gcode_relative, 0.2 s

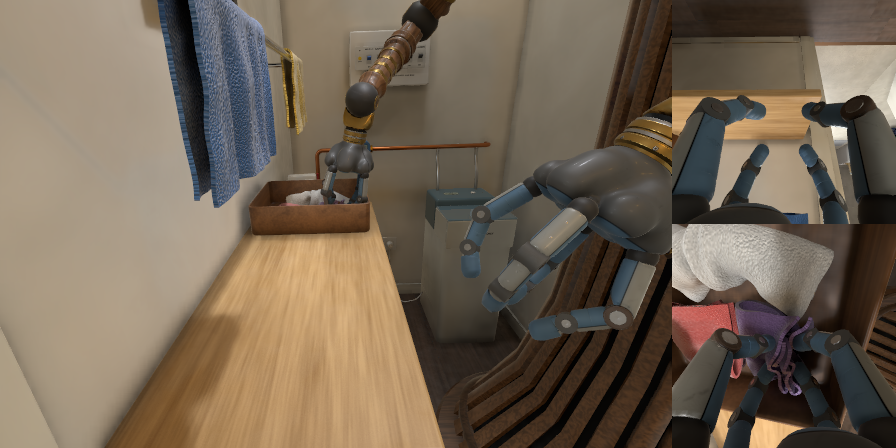R 546 -249 906, 21 -1 -98, -69 70 -15, 38, tips 0 -29 179, 29 0 179, 0 29 179, -28 0 179. L 354 304 984, 58 0 -81, -58 71 -41, 70, tips 0 45 179, 45 0 179, 0 -45 179, -45 0 179. Base. Camera 534 632 1202, 3 -93 -36, -100 -2 -3

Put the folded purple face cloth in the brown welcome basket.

T1 G91 G1 X-0.4 Y-0.3 Z0.6 A0.3 B1.3 C0.0 S44.3
T1 M100 (thumb) 0.0 -3.0 -0.5
T1 M100 (index) -0.9 0.1 -0.5
T1 M100 (middle) 0.3 0.5 -0.1
T1 M100 (ring) -2.6 0.5 -0.9
T2 G91 G1 X0.0 Y0.0 Z0.0 A0.0 B0.0 C0.0 S70.2
